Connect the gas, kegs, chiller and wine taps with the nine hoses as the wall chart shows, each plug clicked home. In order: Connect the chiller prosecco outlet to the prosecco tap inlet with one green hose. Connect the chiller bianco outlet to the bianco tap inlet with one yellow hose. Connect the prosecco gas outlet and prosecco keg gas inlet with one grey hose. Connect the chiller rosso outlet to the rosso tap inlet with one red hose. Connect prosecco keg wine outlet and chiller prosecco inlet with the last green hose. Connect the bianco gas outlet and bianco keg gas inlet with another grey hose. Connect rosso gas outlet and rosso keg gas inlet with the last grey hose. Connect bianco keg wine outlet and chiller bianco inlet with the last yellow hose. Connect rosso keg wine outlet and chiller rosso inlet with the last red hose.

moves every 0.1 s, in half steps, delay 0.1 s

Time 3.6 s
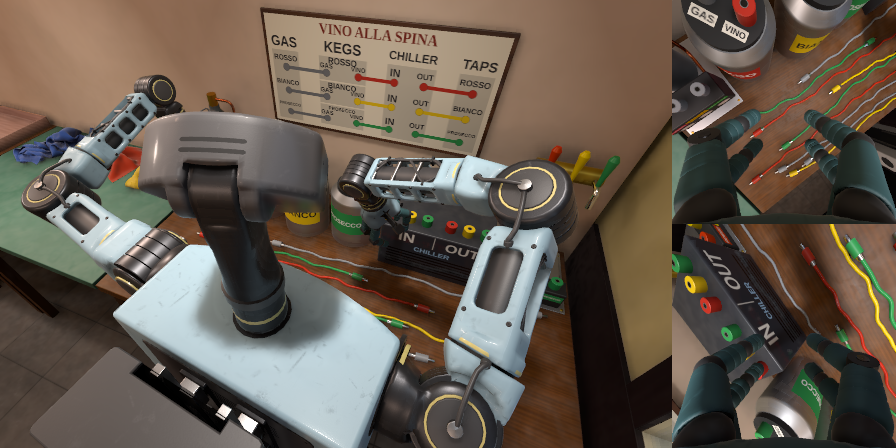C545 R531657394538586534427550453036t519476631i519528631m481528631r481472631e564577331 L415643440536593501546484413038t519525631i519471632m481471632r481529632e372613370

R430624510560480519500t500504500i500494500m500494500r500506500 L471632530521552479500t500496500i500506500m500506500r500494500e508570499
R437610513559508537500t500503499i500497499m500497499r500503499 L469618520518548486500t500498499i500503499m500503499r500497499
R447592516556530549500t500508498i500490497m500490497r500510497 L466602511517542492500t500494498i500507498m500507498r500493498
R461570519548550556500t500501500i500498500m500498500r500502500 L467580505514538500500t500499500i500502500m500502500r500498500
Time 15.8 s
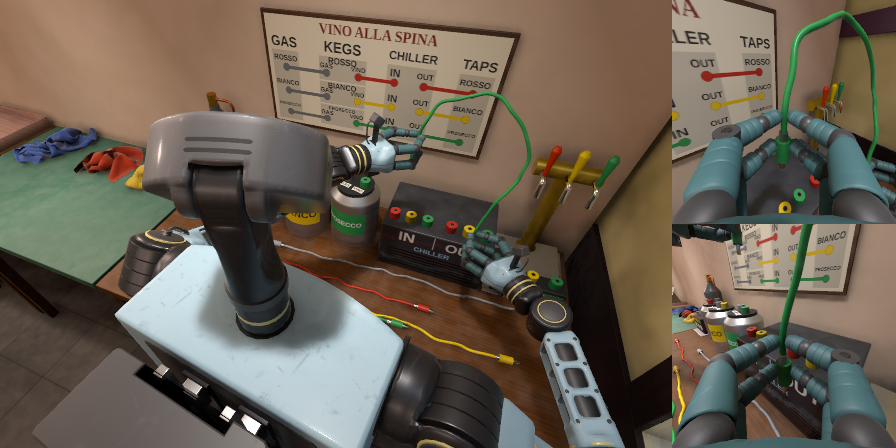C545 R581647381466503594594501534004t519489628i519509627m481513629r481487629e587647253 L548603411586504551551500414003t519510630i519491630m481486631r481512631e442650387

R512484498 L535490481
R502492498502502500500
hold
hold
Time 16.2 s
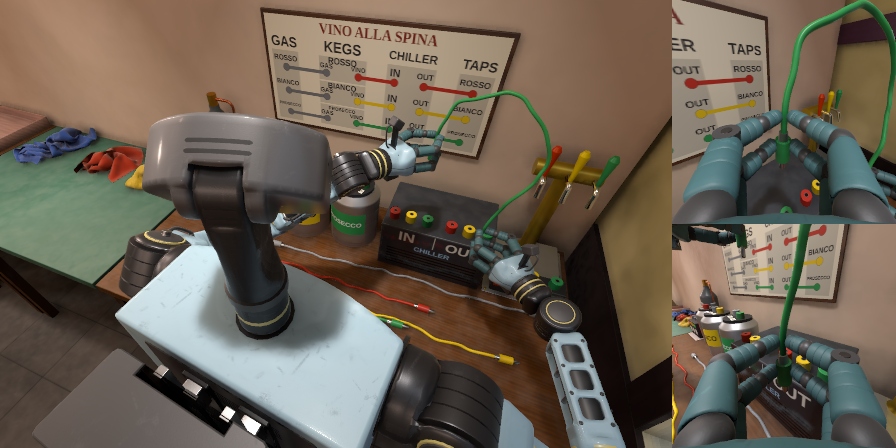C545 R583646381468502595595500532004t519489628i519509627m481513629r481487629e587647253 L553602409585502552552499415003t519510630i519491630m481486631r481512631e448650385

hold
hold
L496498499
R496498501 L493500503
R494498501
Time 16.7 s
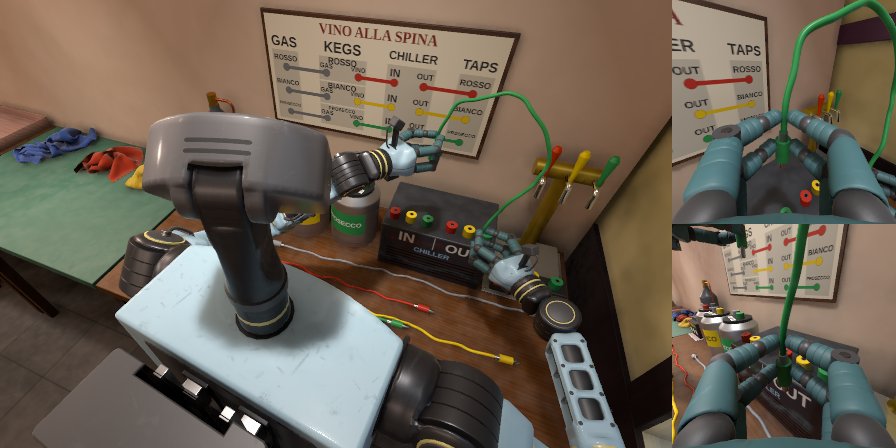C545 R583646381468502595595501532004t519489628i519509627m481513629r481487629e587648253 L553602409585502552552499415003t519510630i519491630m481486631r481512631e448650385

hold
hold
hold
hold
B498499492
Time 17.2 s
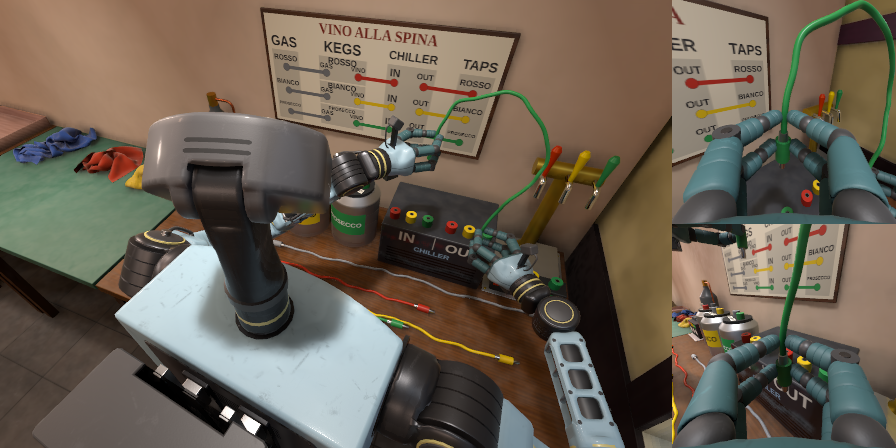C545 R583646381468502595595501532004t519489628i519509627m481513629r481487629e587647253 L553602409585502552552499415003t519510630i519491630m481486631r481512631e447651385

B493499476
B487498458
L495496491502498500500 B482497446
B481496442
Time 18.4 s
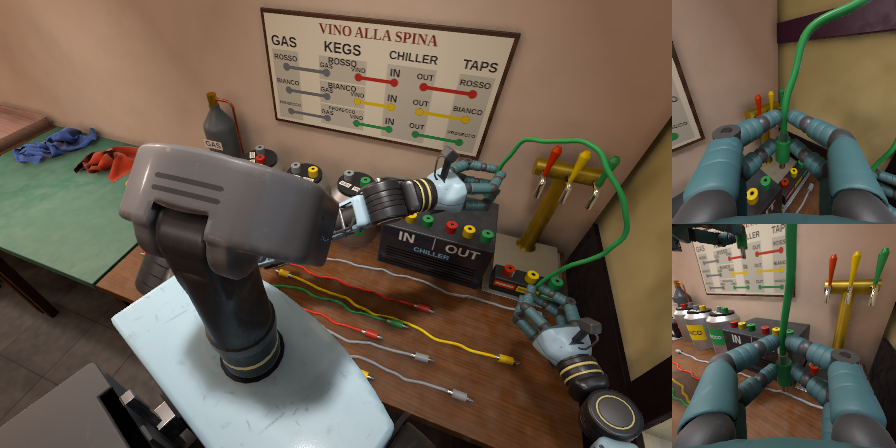C545 R598646343491502600600501509004t519489628i519509627m481513629r481487629e571647218 L575602378595502531531500405003t519510630i519491630m481486631r481512631e467651378

hold
hold
hold
hold
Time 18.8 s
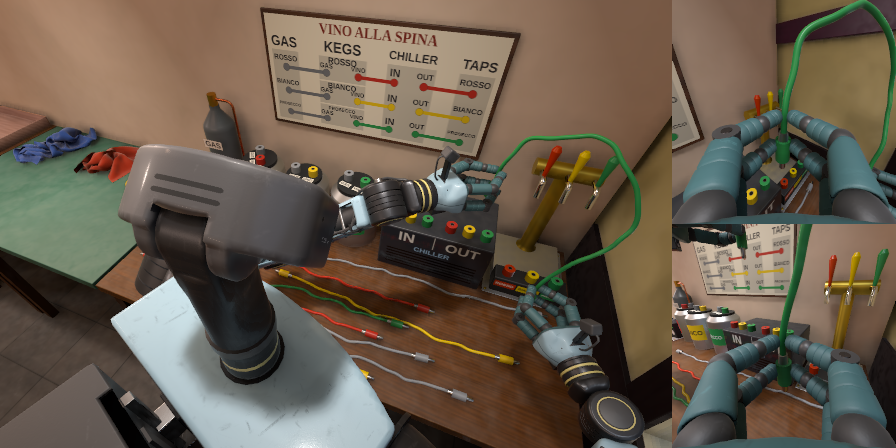C545 R597646342491502600600501509004t519489628i519509627m481513629r481487629e571647218 L574602377595502531531500405003t519510630i519491630m481486631r481512631e467651378

hold
hold
R505502505500502500500 L499502504
R516506513500506500500 L503506508
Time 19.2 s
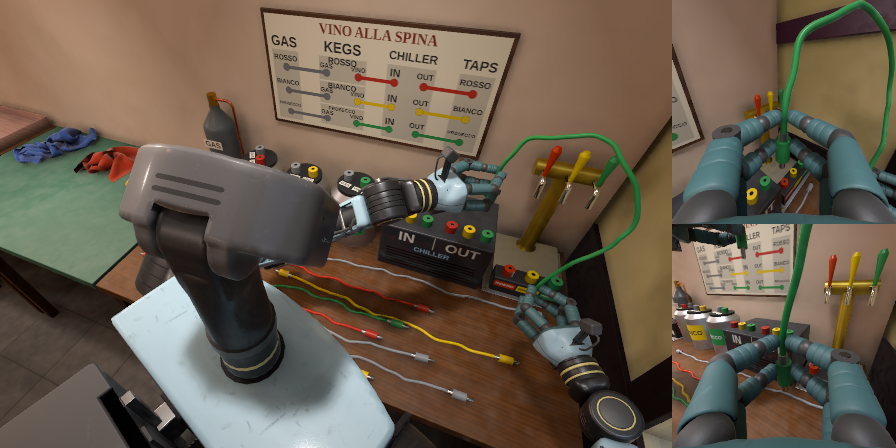C545 R597646342491502600600501509004t519489628i519509627m481513629r481487629e571648218 L574602377595502531531500405003t519510630i519491630m481486631r481512631e467651378

R537512526500512500500 L508514517500498500500
R557520539500516500500 L513520524
R575526551500522498500 L518526531500498500500
R590532560500526498500 L523530538500496500500
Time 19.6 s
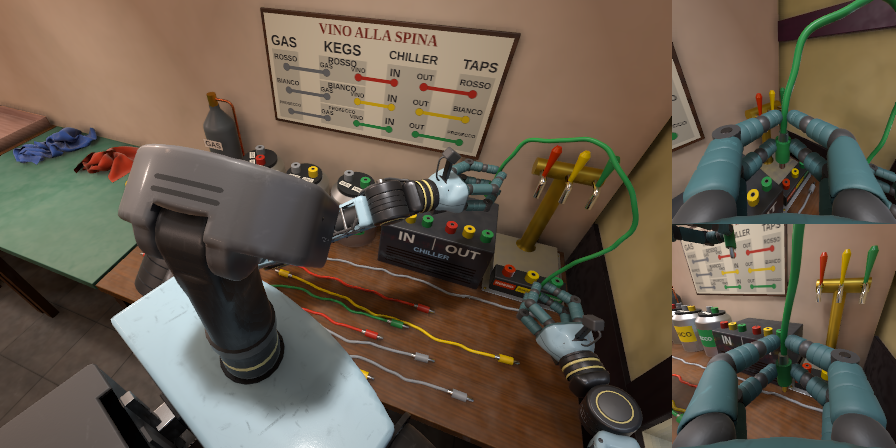C545 R605648347497501600600501503004t519489628i519509627m481513629r481487629e573651224 L576605380595502532532500405003t519510630i519491630m481486631r481512631e466651378

R598534563498528500500 L524532540
R600534565498528500500 L524534540
R600534565498528500500 L524534540500498500500e500500500
R596534565500528500500 L524536540500496500500e502500500
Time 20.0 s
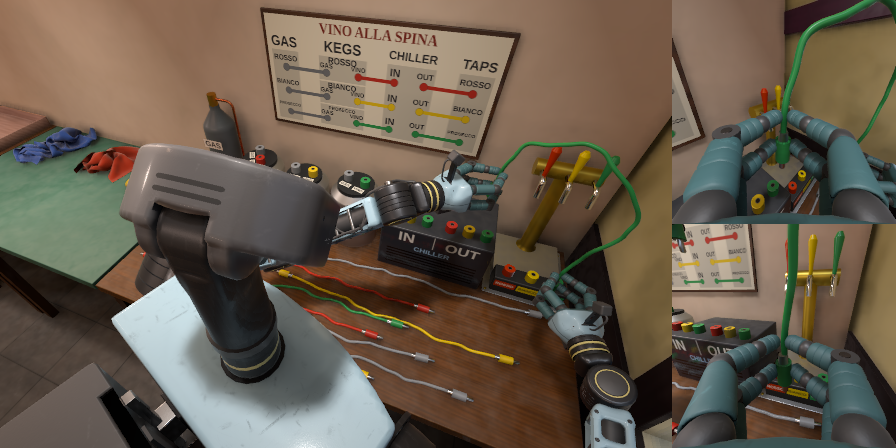C545 R622654358512501599599500488004t519489628i519509627m481513629r481487629e576655239 L581610387594502534534500406003t519510630i519491630m481486631r481512631e466652377

R586532561500526500500 L525540538e503502496
R572530557498522500500 L526548532e503506490
R553524550498516500500 L526558526500498498500e504512484
R536520544498510500500 L527568520
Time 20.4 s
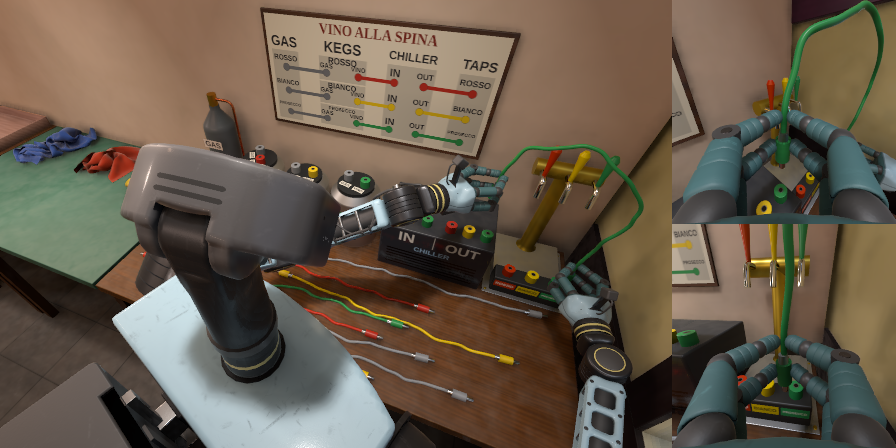C545 R637660368525501597597500475004t519489628i519509627m481513629r481487629e577657255 L586618393594502535535500406003t519510630i519491630m481486631r481512631e467653376

R521516539 L528574516
R513514536500504500500 L529578512
R508512531 L525574510
R506510527 L523566507
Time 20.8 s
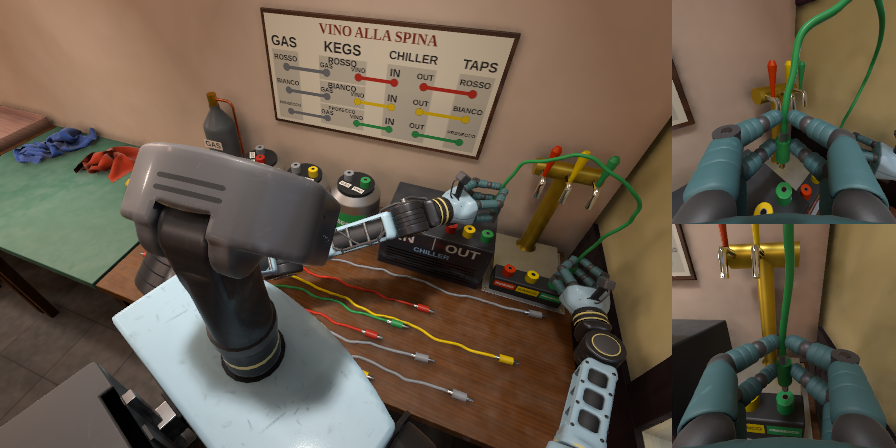C545 R641663375528502596596500472004t519489628i519509627m481513629r481487629e575657264 L592630396593501536536500407003t519510630i519491630m481486631r481512631e468657371

R503506519 L515550506
R500504512 L509534505
L504518503
R498500502
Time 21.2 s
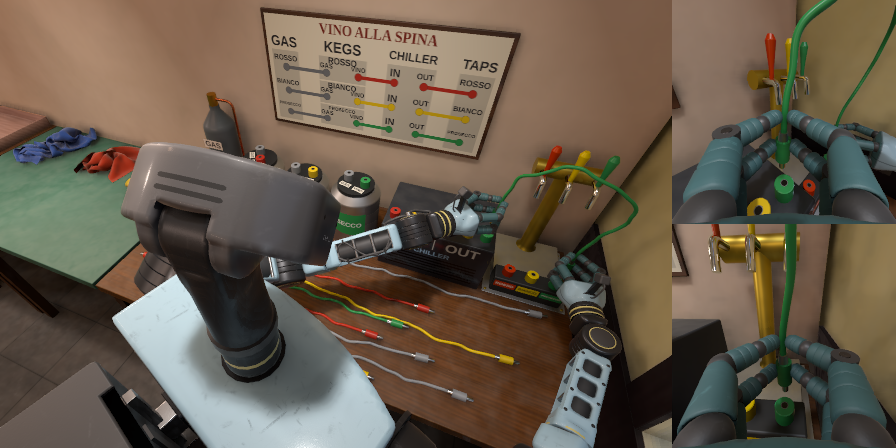C545 R642664378529502596596500471004t519489628i519509627m481513629r481487629e575657268 L595639397593501536536500407003t519510630i519491630m481486631r481512631e470658368

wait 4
R496496499
hold
R496496499
hold
hold
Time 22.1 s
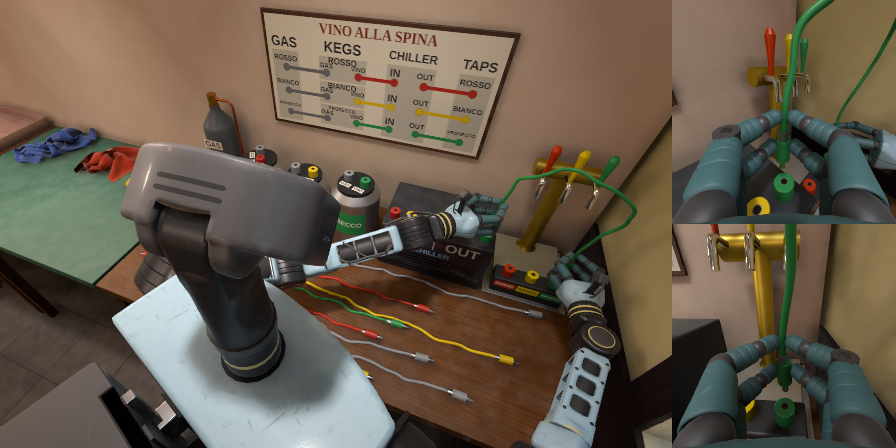C545 R642664379529502596596500471004t519489628i519509627m481513629r481487629e575657269 L595639397593501536536500407003t519510630i519491630m481486631r481512631e470658368

R496502497 L496504499498500502500
R496510497500500502500 L494510497
R497522495499500504500 L494518497496500501500e498502502
R497528495499500506500 L495524495496500501500e496504499
R497532495 L496528497
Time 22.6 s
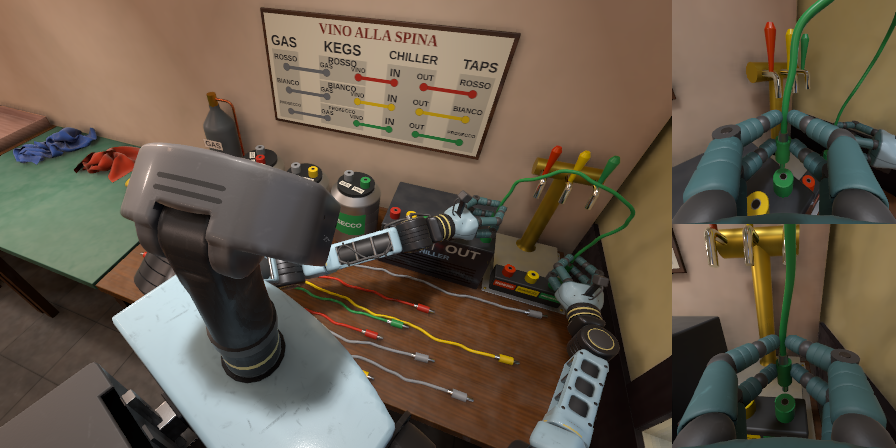C545 R642668378529502596596502471004t519489628i519509627m481513629r481487629e574658269 L595642397593503536536499407003t519510630i519491630m481486631r481512631e469659368

R496532497 L496530497
R498530500 L498530500
R500530502 L500530502
R502530502 L500532502
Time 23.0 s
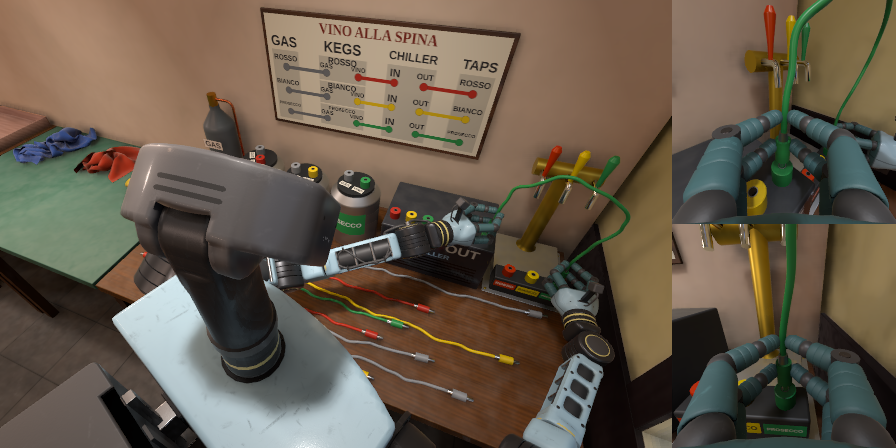C545 R642672378529502596596503471004t519489628i519509627m481513629r481487629e572658272 L595647397593503536536498407003t519510630i519491630m481486631r481512631e469660366

R502534502 L501536504
R505532505 L505536507
R503534505 L507536507
R505532505 L507536509
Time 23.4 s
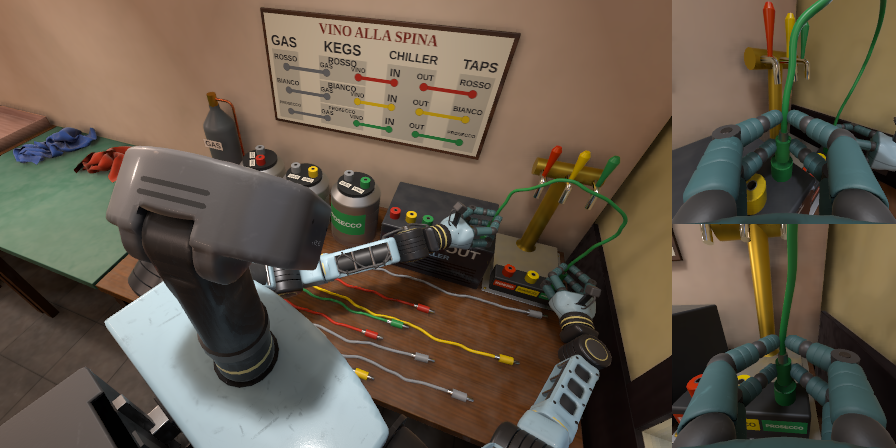C545 R642675378529502596596503471004t519489628i519509627m481513629r481487629e571657277 L595649397594502535535498406003t519510630i519491630m481486631r481512631e470661364

R505524505 L505526507
R502512500 L503516505
R500504500 L502506502
R498502500 L500504502
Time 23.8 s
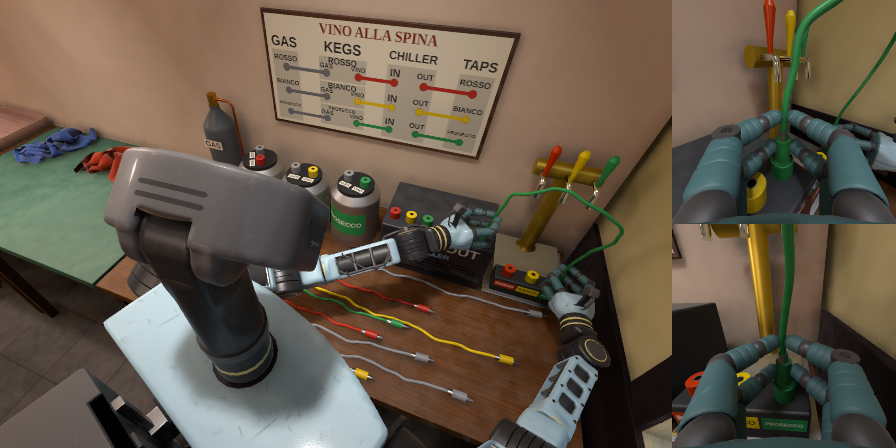C545 R642675378529502596596503471004t519489628i519509627m481513629r481487629e571657276 L595649397594502535535498407003t519510630i519491630m481486631r481512631e470661364

R498502500
hold
hold
hold
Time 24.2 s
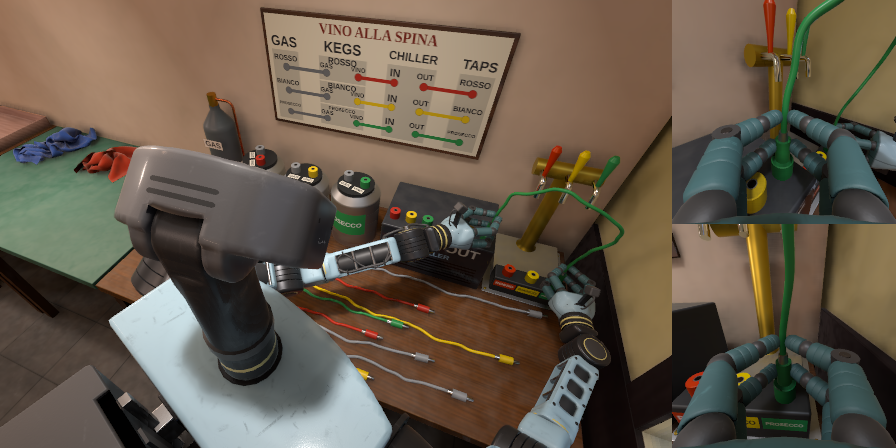C545 R642675378529503596596503471004t519489628i519509627m481513629r481487629e571658274 L595649397593503535535498407003t519510630i519491630m481486631r481512631e469661365

hold
hold
hold
hold
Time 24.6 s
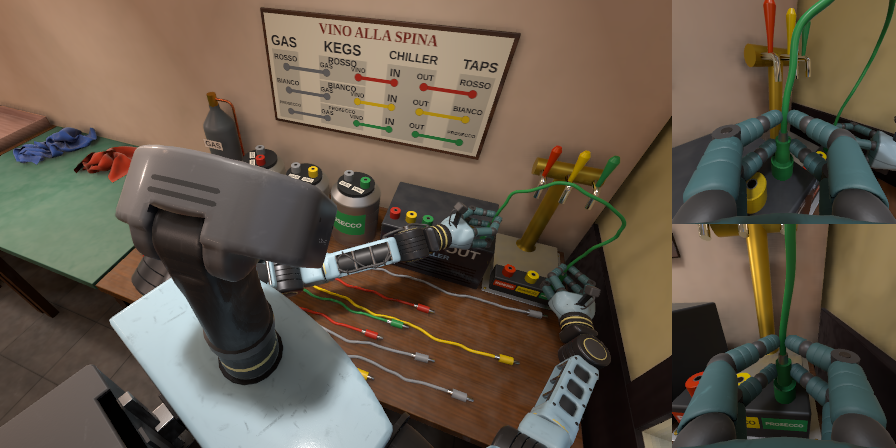C545 R642675378529503596596503471004t519489628i519509627m481513629r481487629e571658274 L595649397593503535536498407003t519510630i519491630m481486631r481512631e469661365

hold
R498498500500500500500t500516492i500476486m500471483r500530483 L500502502t500480488i500531480m500534479r500466478
R498496500t500507497i500488494m500483492r500518492 L500498502t500490494i500517490m500521489r500480489
Rt500496502i500504502m500499500r500501500 Lt500504500i500497499m500502498r500499498
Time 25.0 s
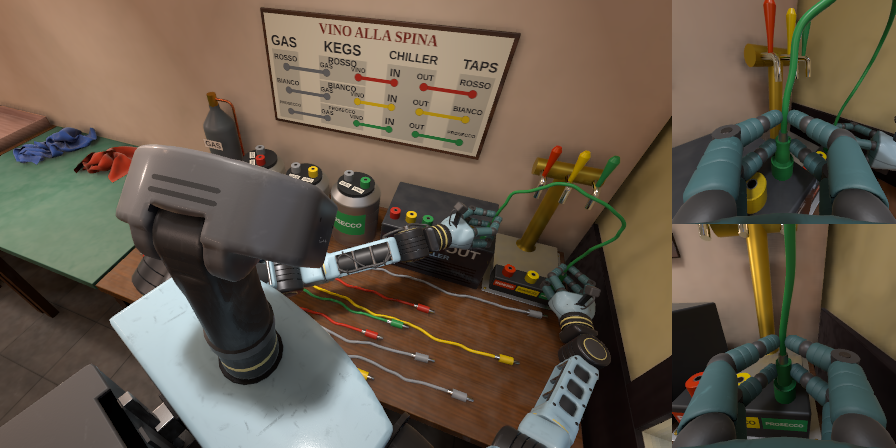C545 R642675378529503596596503471004t519489628i519509627m481513629r481487629e571658274 L595649397593503535536498407004t519511630i519491630m481486631r481512631e469661365

R498494498t500491503i500512504m500507502r500493502 L496498501t500510501i500488501m500494500r500508500
R494494487t500490503i500514504m500508502r500492502 L486498496t500511502i500487502m500493500r500509500
R488494472502500498500i500511503m500508502r500493502e500512462 L472496486498500502500i500488502m500493501r500508501
R476492444507504497500t500497501i500505501m500504501r500496501 L450490466495498509500t500503500i500495501m500496500r500504500e462512513
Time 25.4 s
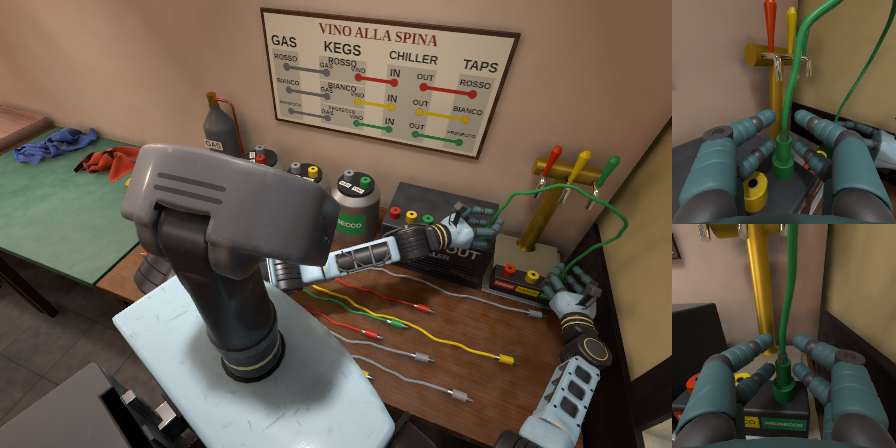C545 R642675376529503596596503471025t519479631i519520631m481520631r481480631e571660271 L593649396593504536536498407025t519521631i519480631m481480631r481520631e467662365

R463486420513506496500i500501500m500501500r500499500 L434482442491496519500i500499500m500499500r500501500e455512516
R450482400519510493500t500501500 L424476414485494534500t500499500r500499500e470506514
R443480391526512488500 L418476395481492548500e493498507
R438482396523508479500 L412486398479496558500e509490507
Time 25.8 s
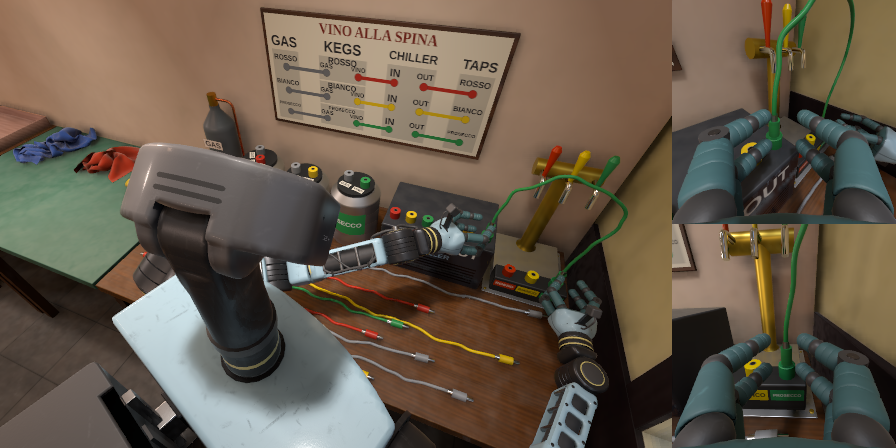C545 R635672362533493594594503467026t519479631i519521631m481521631r481479631e564668255 L582646384590522538539497408026t519521631i519479631m481479631r481521631e462664367

R434490410514502472500 L405500415479500562500e510486512
R429500433497490463500 L392522452481508558500
R424510452482480455500 L379542484486516555500
R420518468469472451500 L369558513489522551500
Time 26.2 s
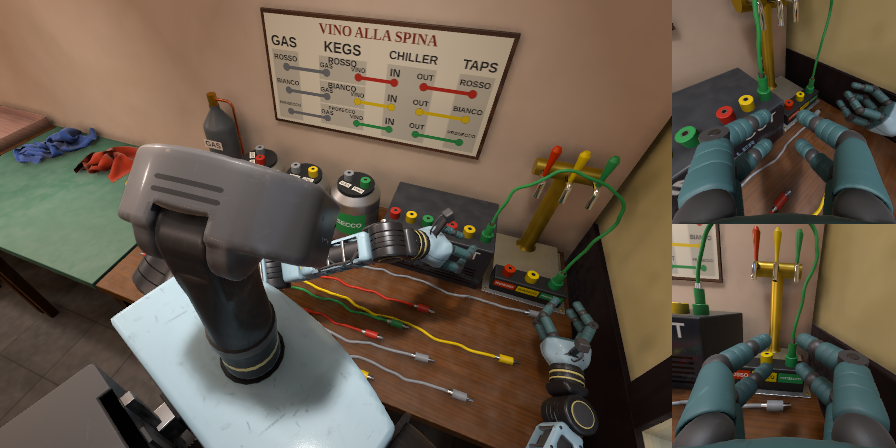C545 R624672349528486595594485470025t519480631i519521631m481521631r481479631e553673244 L565649374579553532537500407026t519521631i519479631m481479631r481521631e459663370

R418522478461468446500 L362566528491526549500
R418524482457466445500 L361570536491526547500e397494540
R418526482456464445500 L359572538491528547500e392486537
R418526482454464445500 L359574538489528547500
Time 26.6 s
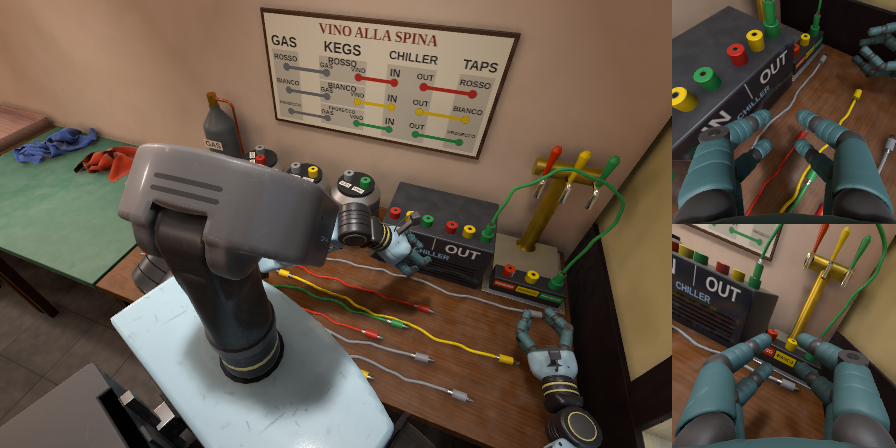C545 R610676346509503600588453494025t519480631i519521631m481521631r481479631e556668232 L542661379565574518523503403026t519521631i519479631m481479631r481520631e442662376

R415526484454464445500 L359574538489528547500
R415526484454464445500 L361572540489528545500
R415524484454464445500 L361574540491528545500
R415524484452464444500 L361574540491528545500
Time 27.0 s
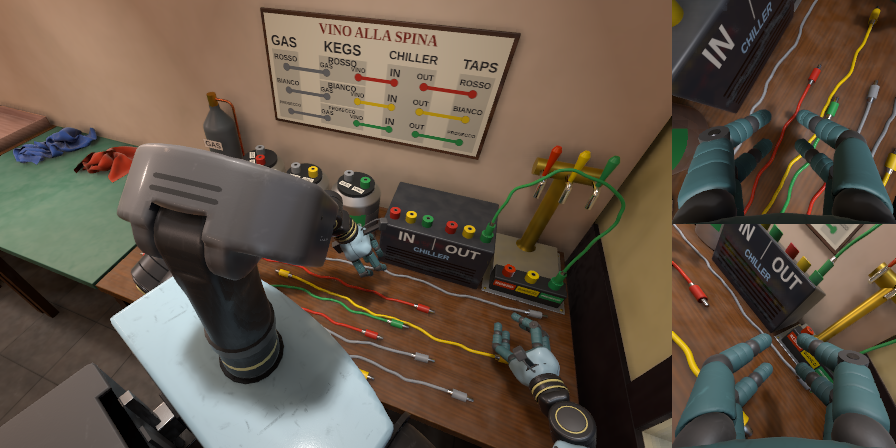C545 R595681343494530595567430526025t519480631i519521631m481521631r481479631e566657222 L518674385546589504506502400026t519521631i519479631m481479631r481520631e424658379

R417524484451464446500 L361574538491528545500
R428522483451466450500 L367568537492526543500
R443520486446470456500 L374558534494526542500
R473514488440478465500 L389542528499526534500
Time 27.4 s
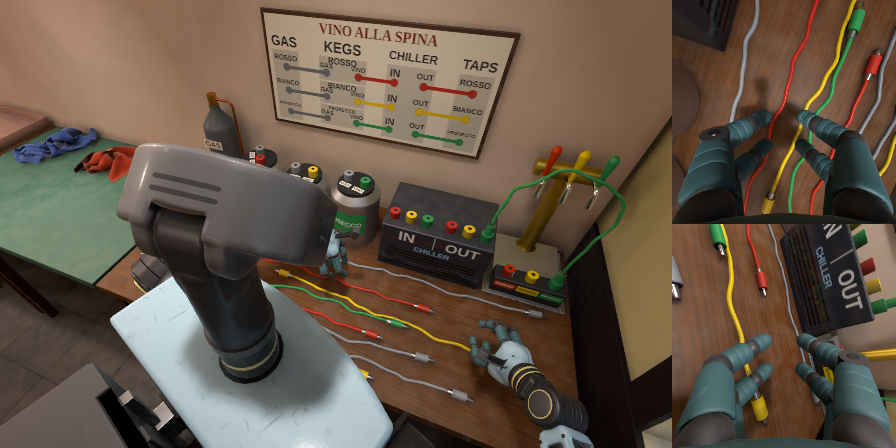C545 R582686341489558581537427557025t519480631i519521631m481521631r481479631e575646221 L496686391523597495490497401026t519521631i519479631m481479631r481520631e410652380

R501510492433488474500 L401528524502526529500
R527506494428496483500 L416514518505524521500
R543502496423502489500r500501500 L427504516508524517500
R549500499421506490500 L433498512508524515500
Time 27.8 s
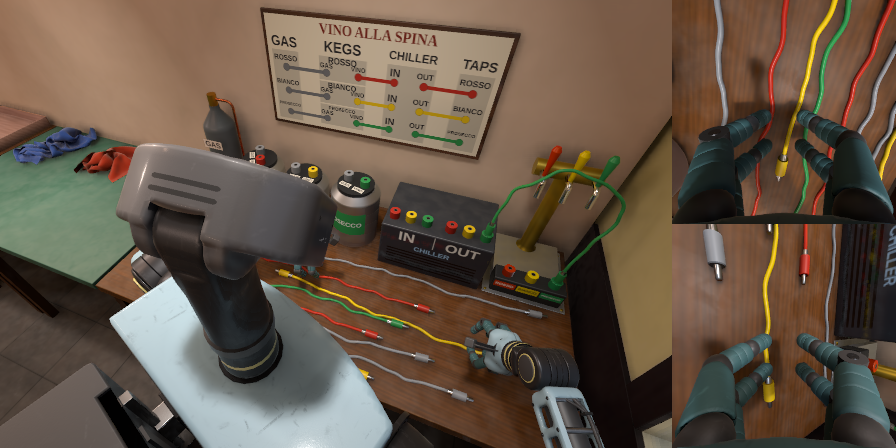C545 R585688339494586551526452584025t519480631i519521631m481521631r481479631e581648235 L481690395509599495477497403026t519521631i519479631m481479631r481520631e402644380

R551502499420506492500 L436500511508524513500
R544506500428506494500 L442506510508520511500
R536510501440504495500 L452512507507518509500
R522514499458502496500 L467514503505512507500
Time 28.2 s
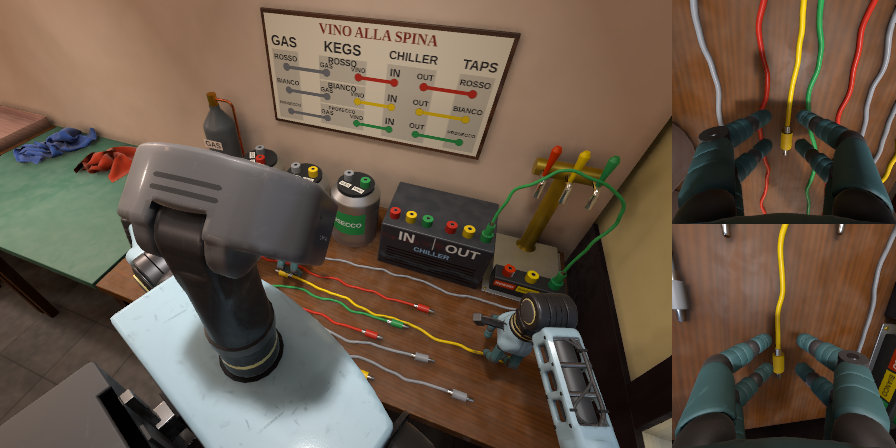C545 R593690338499599512528489595025t519480631i519521631m481521631r481480631e584647256 L471691397502600499465500406026t519521631i519479631m481479631r481520631e395637380

R512518498474502498500 L480514501503508505500
L488510500
R502508498494500499500
hold
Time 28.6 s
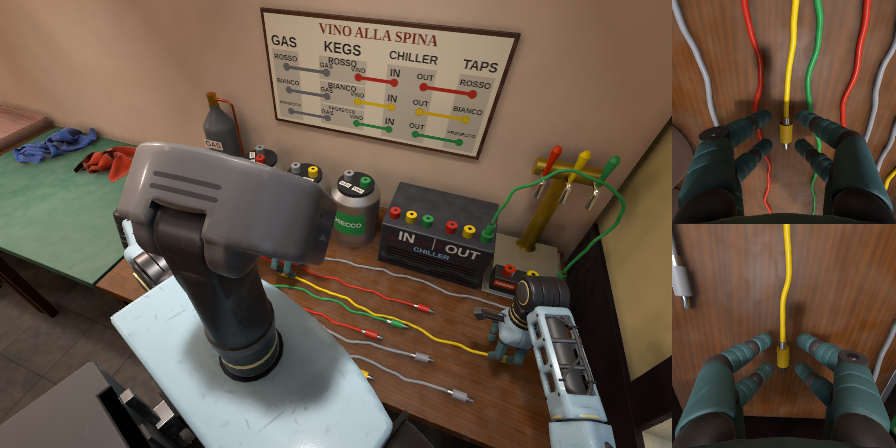C545 R595692338500600500529500596025t519480631i519521631m481521631r481480631e584647262 L468693397500600500461500408026t519521631i519479631m481479631r481520631e394635379

hold
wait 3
R500500498 L501500496
R502502498 L503500496
hold
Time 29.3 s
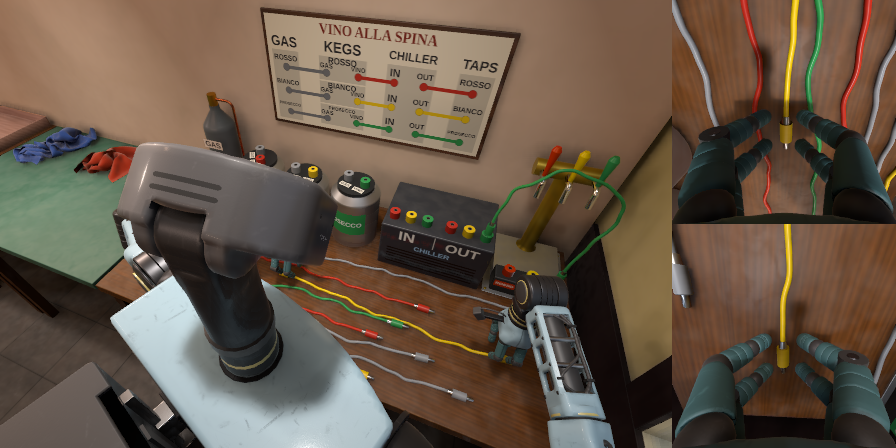C545 R595692338500600500528500596025t519480631i519521631m481521631r481480631e584647263 L468693397500600500461500408026t519521631i519479631m481479631r481520631e394635379

R500500498
hold
hold
R498506498 L500506498500498500500
R498516498500498500500 L500514498500494500500
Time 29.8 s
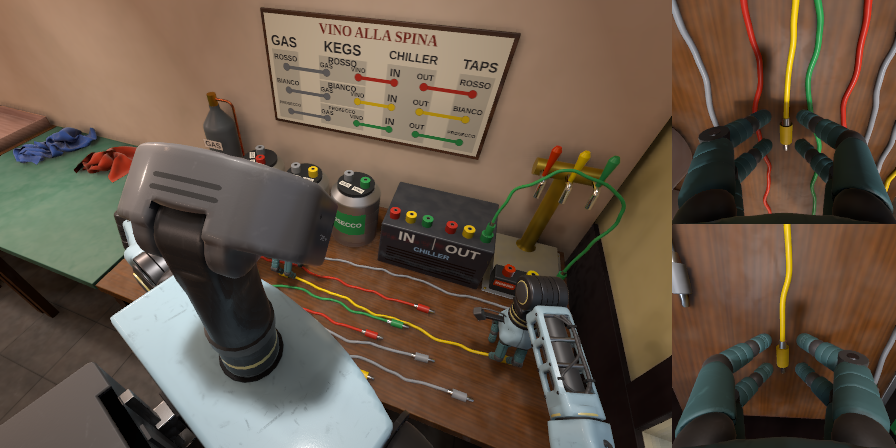C545 R595693338500600500528500596025t519480631i519521631m481521631r481480631e584647263 L468693397500600500461500408026t519521631i519479631m481479631r481520631e394635379

R499530496500494500500 L500528500500490500500
R499538496502492500500 L500536500500488500500
R499536496502492500500 L500536500500488500500
R499530496502494500500 L502528500500490500500
